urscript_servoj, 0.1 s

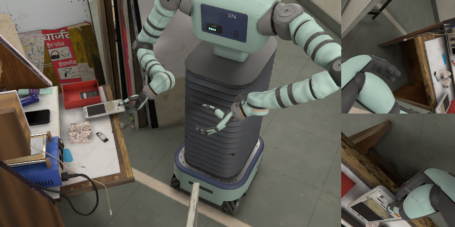R joints 13 33 -41 119 8 -119 -49, 423 -293 23, 72 -69 6, 8 0 -100, 0, tips 13 35 104, 18 42 105, 4 43 105. L joints 82 70 -108 127 135 24 59, 430 72 126, 6 -100 -4, -65 -7 76, 66, tips 13 0 104, 18 -78 105, 3 -79 105. Torso joints 190. Camera 1336 476 1034, -64 -38 -67, -50 87 -1
servoj([0.2263, 0.5681, -0.7169, 2.0701, 0.1428, -2.0775, -0.8623]) # right
rq_move(255) # right
set_thumb([0.013, 0.035, 0.104]) # right
set_index([0.018, 0.042, 0.105]) # right
set_middle([0.004, 0.043, 0.105]) # right
servoj([1.4318, 1.2297, -1.8884, 2.2197, 2.3646, 0.4138, 1.0275]) # left
rq_move(48) # left
set_thumb([0.013, 0.000, 0.104]) # left
set_index([0.018, -0.078, 0.105]) # left
set_middle([0.003, -0.079, 0.105]) # left
set_torso([0.190])

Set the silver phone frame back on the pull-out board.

servoj([0.2318, 0.5740, -0.7521, 2.0123, 0.0957, -2.0312, -0.8301]) # right
set_thumb([0.023, 0.080, 0.063]) # right
set_index([0.013, 0.007, 0.078]) # right
set_middle([0.004, 0.026, 0.093]) # right
servoj([1.4309, 1.2303, -1.8878, 2.2201, 2.3635, 0.4136, 1.0279]) # left
rq_move(46) # left
